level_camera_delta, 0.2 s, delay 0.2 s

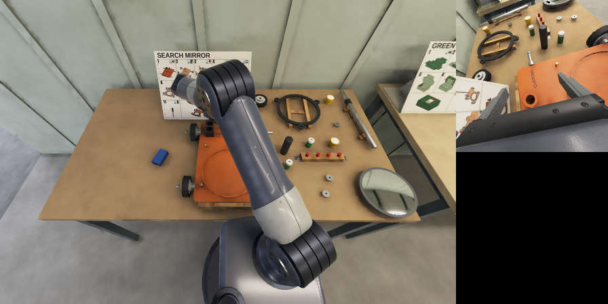R 15 576 544, 76 65 -2, -1 -1 -100, 105. Base. Head 0 57. Camera 716, 0 84 54, 100 0 0

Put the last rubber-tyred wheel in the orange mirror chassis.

R500500500 B501414498
